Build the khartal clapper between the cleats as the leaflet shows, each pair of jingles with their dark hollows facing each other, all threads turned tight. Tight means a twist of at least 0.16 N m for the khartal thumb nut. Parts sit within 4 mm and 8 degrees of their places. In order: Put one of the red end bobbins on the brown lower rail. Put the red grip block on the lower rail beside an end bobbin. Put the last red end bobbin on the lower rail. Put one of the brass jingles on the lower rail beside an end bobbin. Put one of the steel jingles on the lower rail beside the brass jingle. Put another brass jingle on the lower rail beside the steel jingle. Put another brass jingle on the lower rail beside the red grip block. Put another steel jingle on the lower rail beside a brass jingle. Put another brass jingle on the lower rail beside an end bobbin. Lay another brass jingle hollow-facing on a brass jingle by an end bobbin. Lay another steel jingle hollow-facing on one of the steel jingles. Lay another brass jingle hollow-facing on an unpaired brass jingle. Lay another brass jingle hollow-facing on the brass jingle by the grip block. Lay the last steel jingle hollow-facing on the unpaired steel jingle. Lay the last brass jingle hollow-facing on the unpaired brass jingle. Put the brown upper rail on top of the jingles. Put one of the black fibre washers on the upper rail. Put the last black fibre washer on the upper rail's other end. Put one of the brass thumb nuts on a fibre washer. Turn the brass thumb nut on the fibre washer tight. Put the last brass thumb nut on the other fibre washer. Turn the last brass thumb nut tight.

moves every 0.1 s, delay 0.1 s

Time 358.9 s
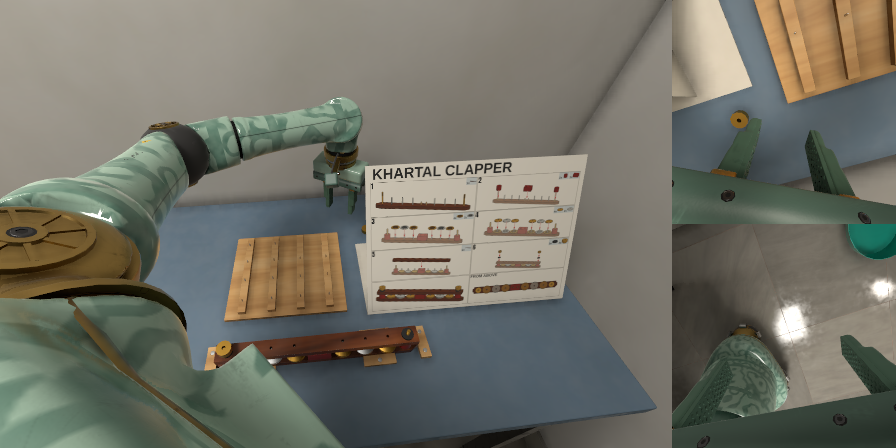C546 R588660141500600499502499400110e566609211 L505624381500600499407500537046e445562343 E543546

L539522501501482500500
L530524498502487499500
L518524498502491499500
L508515499
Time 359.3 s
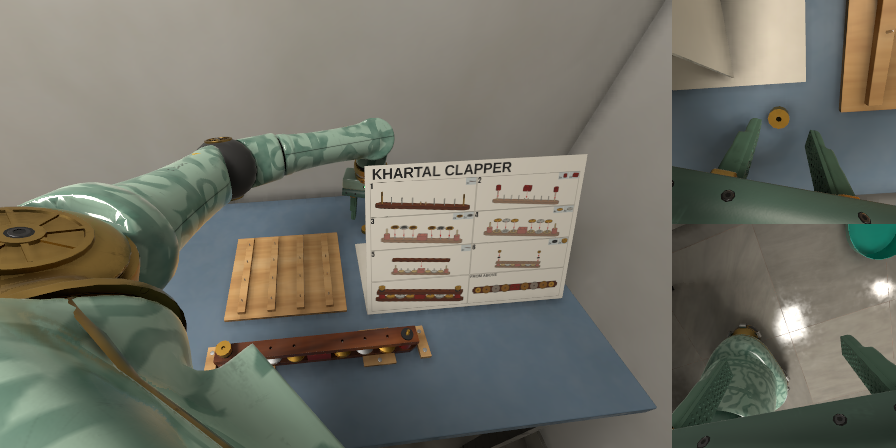C546 R588660141500600499502499400110e566609211 L518634381500600500401500517046e458567342 E543546

L503505500
hold
L499499500500500500500
hold
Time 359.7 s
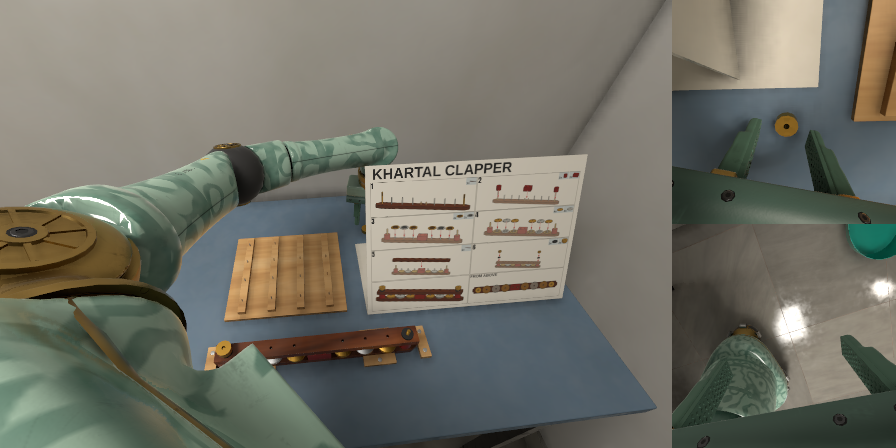C546 R588660141500600499502499400110e566609211 L519636381500600500401500516046e459568342 E543546

hold
L499507501
L498514501
L498517500
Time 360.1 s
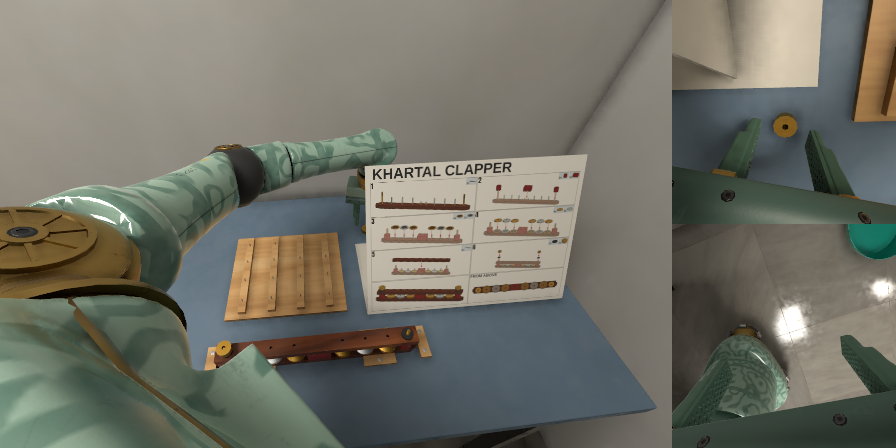C546 R588660141500600499502499400110e566609211 L518639381500600500401500516046e460569341 E543546

L500515500
L500508500
hold
hold
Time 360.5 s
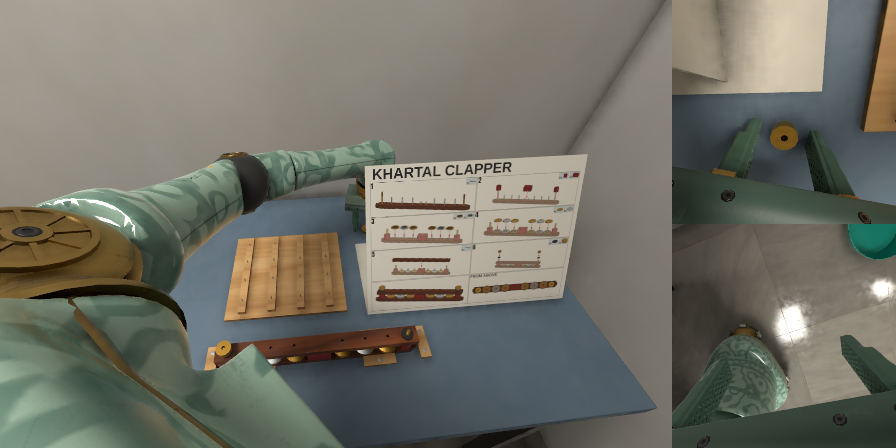C546 R588660141500600499502499400110e566609211 L518643381500600500401500516046e461571340 E543546

L500500500500500500460
L500500500500500500460
L500500499500500500460
hold
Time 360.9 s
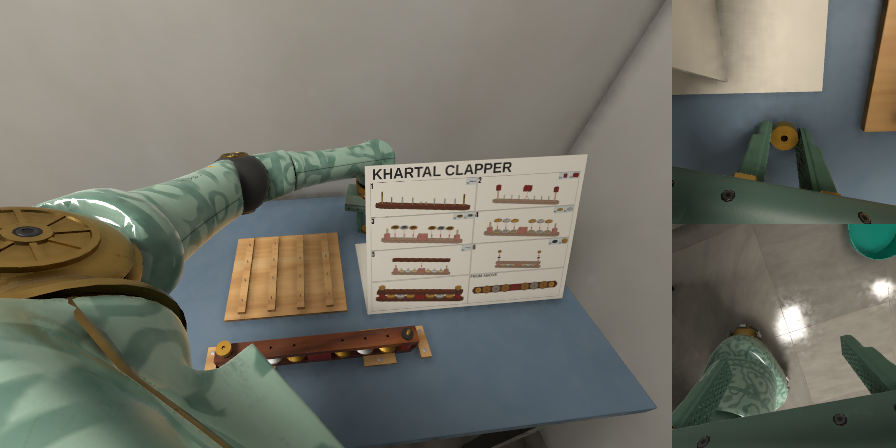C546 R588660141500600499502499400110e566609211 L518643381500600500401500516025e461571340 E543546

hold
hold
L500485500
L498471500e490485507
L488464502500497500500
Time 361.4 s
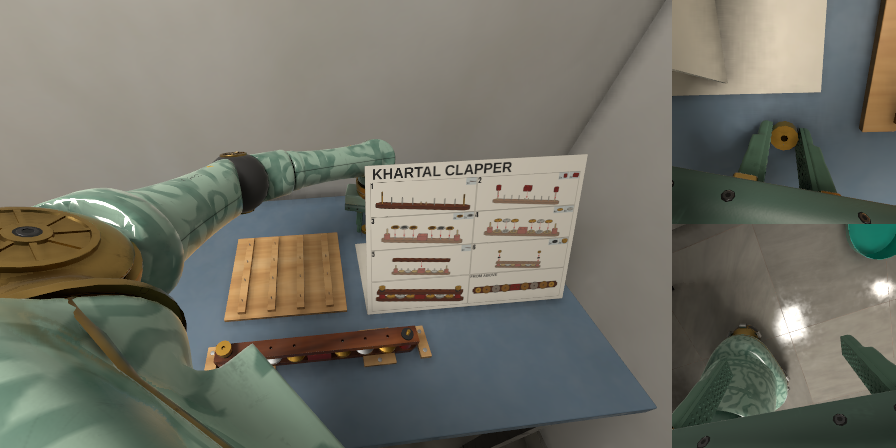C546 R588660141500600499502499400110e566609211 L518639381500600500401500516025e459568341 E543546

L476465502500494500500
L463472499499492500500
L454480493499490500500
L452486481499488500500
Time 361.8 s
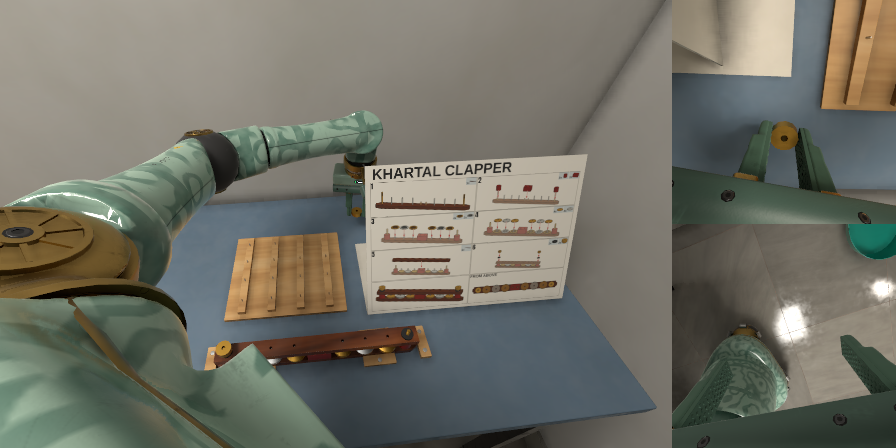C546 R588660141500600499502499400110e566609211 L506626381500600500400500507025e442561343 E543546

L456490470499487500500
L464492460499488500500
L473492453499489500500
L482492448499489500500
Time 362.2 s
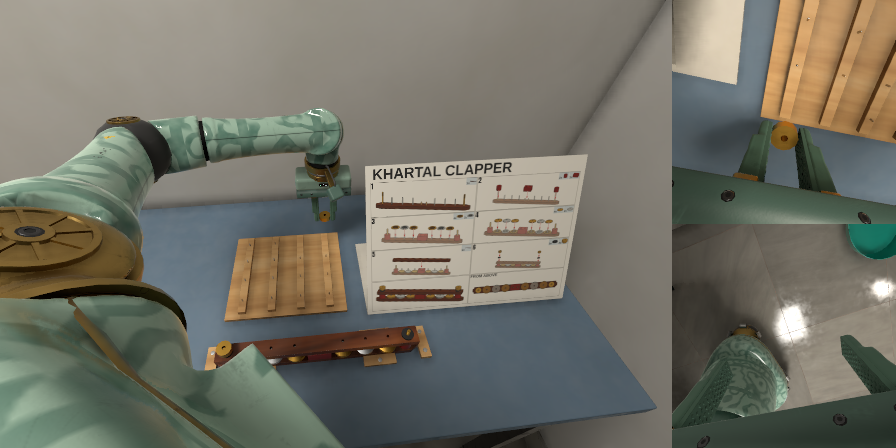C546 R588660141500600499502499400110e566609211 L489621367500600501401501489025e421555338 E543546

L491493445499489500500
L501492445499489500500
L509492445499488500500
L518493447499488500500
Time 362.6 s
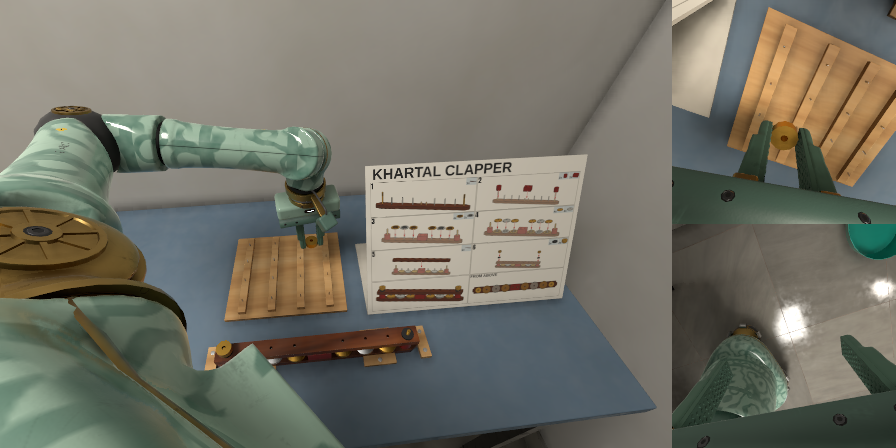C546 R588660141500600499502499400110e566609211 L487618344500600501404501472025e416552336 E543546

L525495450499488500500
L533497455499488500500e539516514
L539499460499488500500e550516515
L545501466499488500500
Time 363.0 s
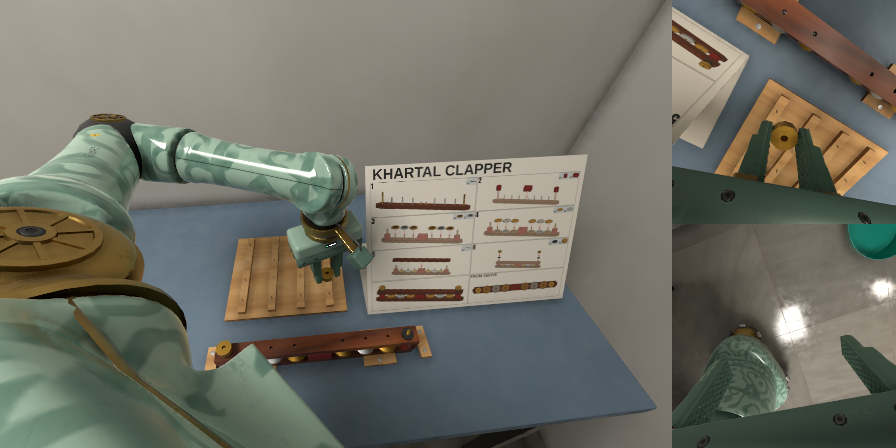C546 R588660141500600499502499400110e566609211 L498616323500600501411500455025e432558342 E543546

L548504472499488500500
L550507476500488499500
L549508479500488499500
L543506483500489499500
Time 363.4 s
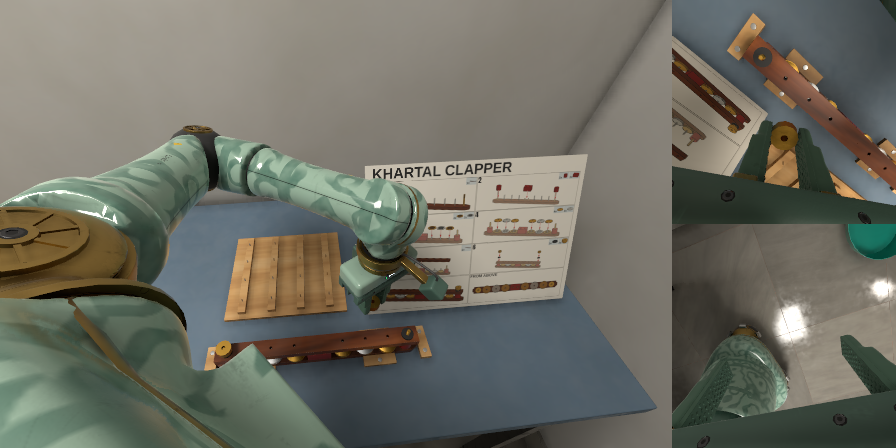C546 R588660141500600499502499400110e566609211 L519619312499600500420500440025e458564343 E543546

L534504487500488499500
L520502492500476499500
L506501497500462499500
L500500500500455499500
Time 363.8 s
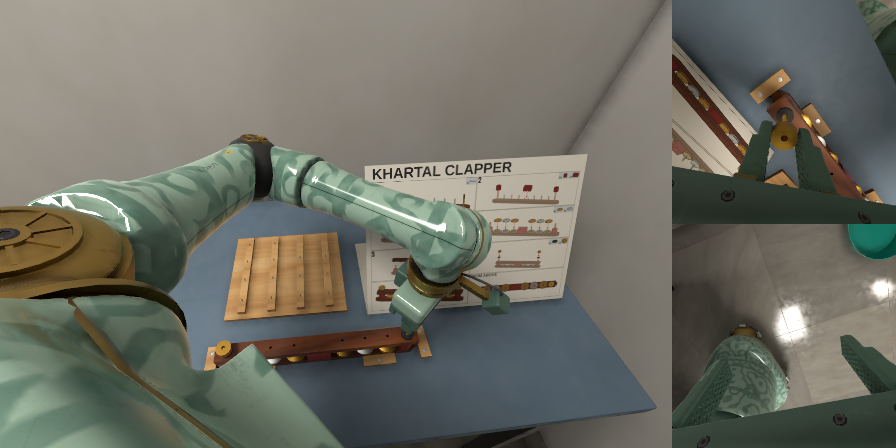C546 R588660141500600499502499400110e566609211 L531621307499600500442500419025e468564342 E543546

L499499501500453499500e498496502
L500499501499453499500
L500500500499453499500
L499500500500453500500
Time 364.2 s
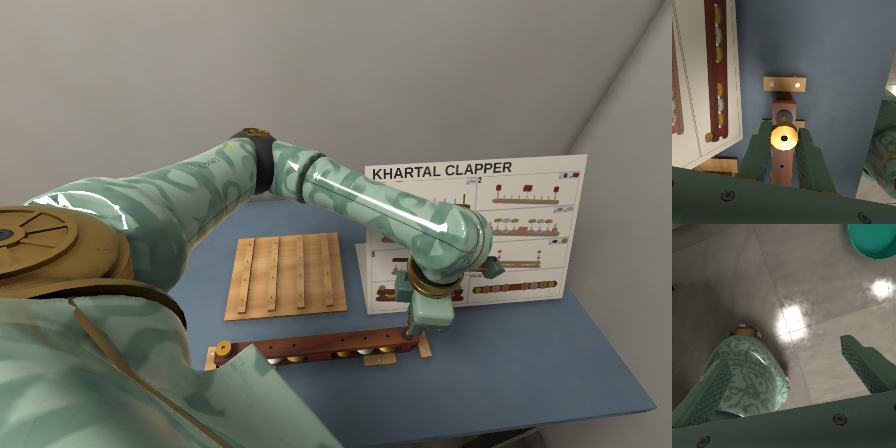C546 R588660141500600499502499400110e566609211 L531621307500600500509500400025e469561343 E543546

L499499499500454500500
L500499499500454499500
L500499500500453499500
L500499500499453499500e500496501
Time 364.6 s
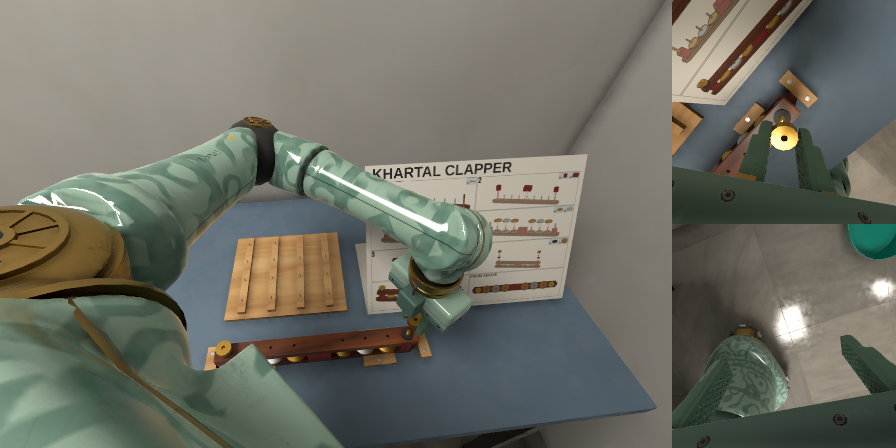C546 R588660141500600499502499400110e566609211 L531621307500600500571500430025e470558344 E543546

L500500500499454499500
L500499500500454500500
L500499500500457500500
L499500499500473500500
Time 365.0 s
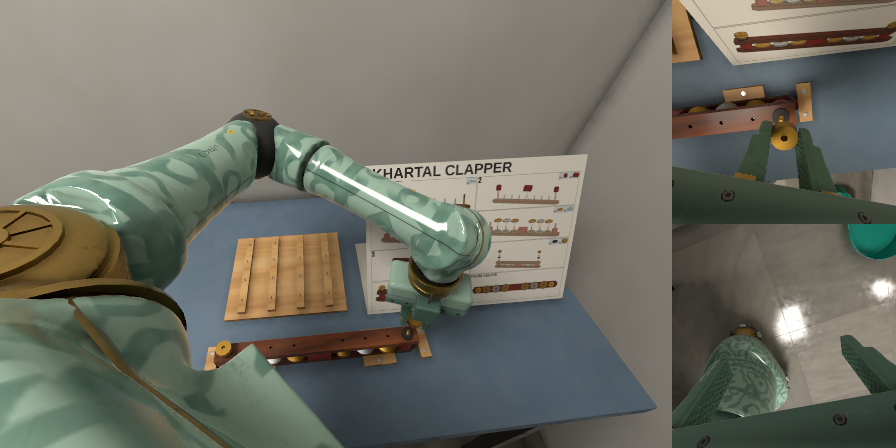C546 R588660141500600499502499400110e566609211 L531620307500600500600500492025e470555344 E543546

L499499500500490499500
L500499500
L500500500500500500500
L500501499
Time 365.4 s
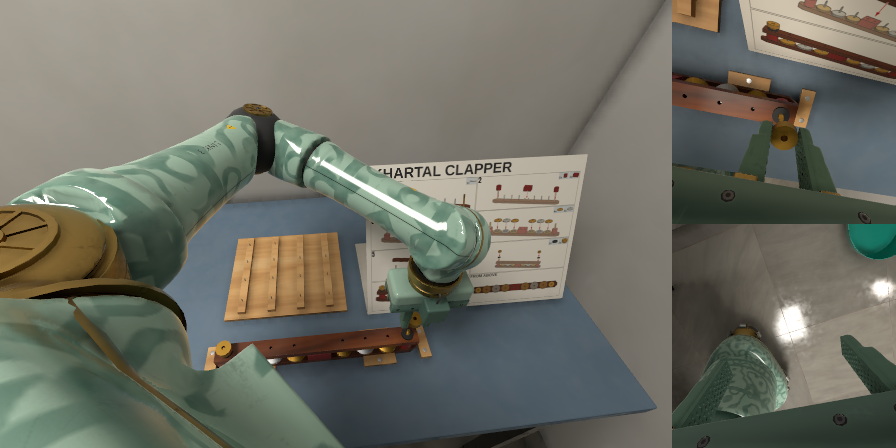C546 R588660141500600499502499400110e566609211 L531621307500600500600500508025e470555344 E543546

L498508499
L497516499
L497516499
L499511499
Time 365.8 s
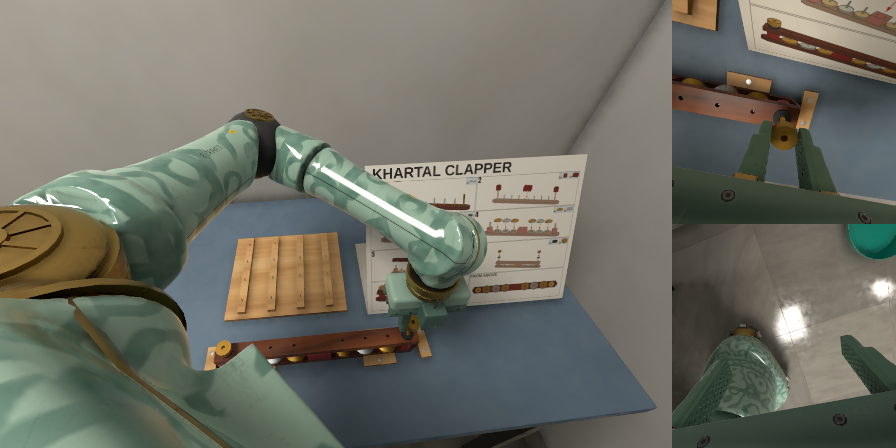C546 R588660141500600499502499400110e566609211 L530625307500600500600500508025e470558343 E543546

L500509500
L500509500
L500506500
hold
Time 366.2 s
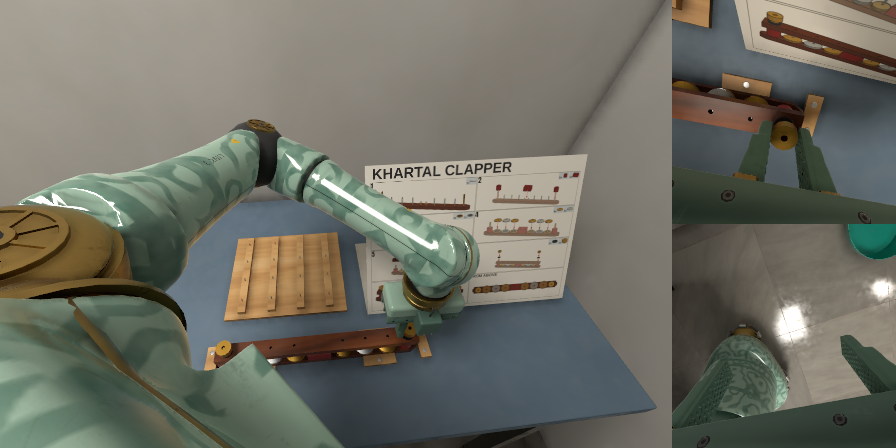C546 R588660141500600499502499400110e566609211 L530629307500600500600500508025e470560343 E543546

hold
L500501500500522500500
L500501500500545500500e497507498
L500501500500554501500
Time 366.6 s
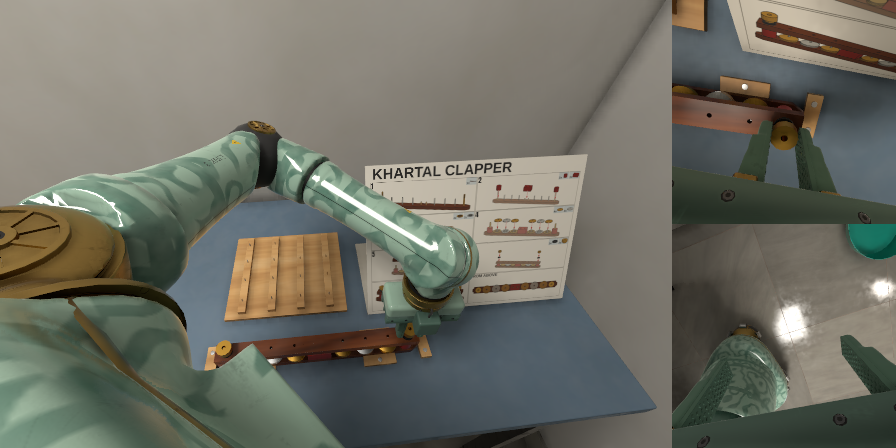C546 R588660141500600499502499400110e566609211 L530629307500600500599500486025e469561343 E543546

L500501500501555501500
L500501500501555500500
L500501500500555500500
L500501500500555501500
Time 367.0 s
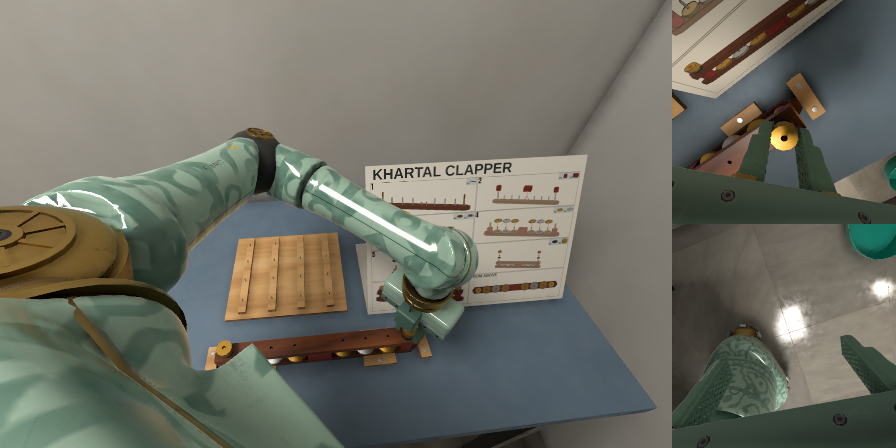C546 R588660141500600499502499400110e566609211 L530629307500600500557500418025e468563342 E543546

L500501499501555501500e500508498
L501501499501555501500
L501501499500555501500
L501501499500555500500
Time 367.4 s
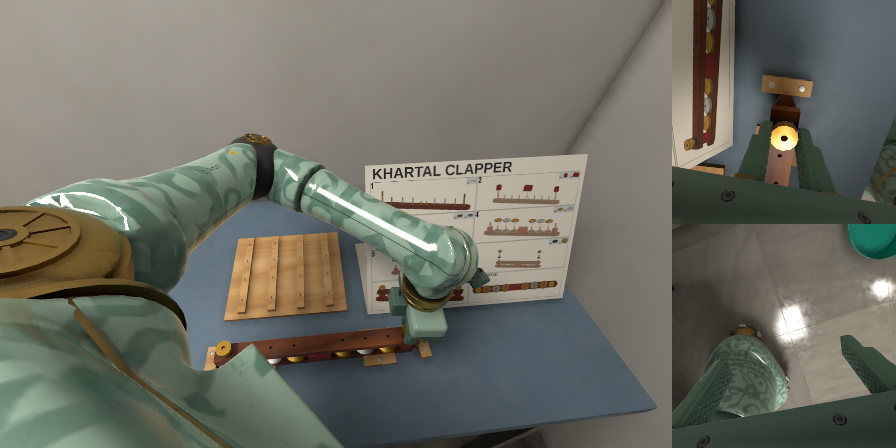C546 R588660141500600499502499400110e566609211 L530629307500600500479500402025e468565342 E543546

L500501499500556500500
L500501499500556500500
L500501499500555500500
L500501499501555500500
